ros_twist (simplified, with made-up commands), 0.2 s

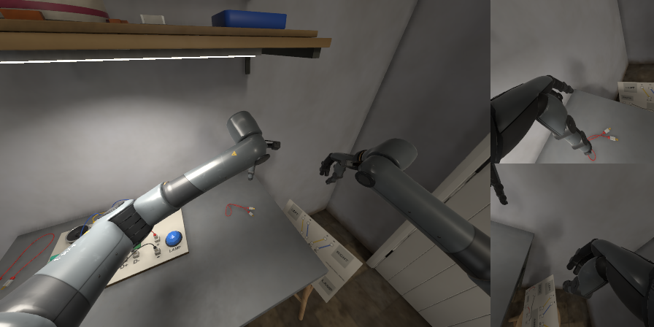R 592 -297 1080, 13 18 -98, 99 1 13, 23, tips 16 27 124, 25 67 124, 6 66 124, -13 40 66. L 625 -27 1100, -1 1 -100, -99 17 1, 71, tips 17 13 122, 29 -105 124, 6 -44 75, -13 -40 66. Base. Head 0 36. Camera 138 0 1469, 81 0 -59, 0 -100 0

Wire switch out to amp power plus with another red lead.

right_twist: {linear: {x: 0.000, y: 0.000, z: 0.000}, angular: {x: 0.00, y: 0.00, z: 0.00}}
right_gripper: {position: 0.022}
right_thumb: {thumb_x: 0.000, thumb_y: 0.000, thumb_z: 0.000}
right_index: {index_x: 0.000, index_y: 0.000, index_z: 0.000}
right_middle: {middle_x: 0.000, middle_y: 0.000, middle_z: 0.000}
right_ring: {ring_x: 0.000, ring_y: 0.000, ring_z: 0.000}
left_twist: {linear: {x: -0.004, y: -0.001, z: -0.076}, angular: {x: 0.00, y: 0.00, z: 0.13}}
left_gripper: {position: 0.062}
left_thumb: {thumb_x: -0.006, thumb_y: -0.040, thumb_z: 0.010}
left_index: {index_x: -0.005, index_y: 0.041, index_z: 0.005}
left_middle: {middle_x: 0.000, middle_y: 0.000, middle_z: 0.000}
left_ring: {ring_x: 0.000, ring_y: 0.000, ring_z: 0.000}
cmd_vel: {linear: {x: 0.000, y: 0.000}, angular: {z: 0.00}}
head: {pan: 0.00, tilt: 0.00}
